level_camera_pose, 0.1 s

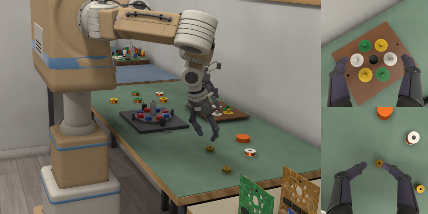R 164 488 1288, 26 93 25, 66 1 -75, 37, tips 0 -27 146, 0 26 147. L 249 480 1678, 52 85 -6, -11 0 -99, 126, tips 0 75 146, 0 -74 146. Base. Camera 543, 1 30 96, 100 -3 0
R541622572526593525566501425037t500500500i500500500 L562620670552585494489500401126t500500500i500500500 B500500500

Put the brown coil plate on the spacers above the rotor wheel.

R544624569527593526569500427037
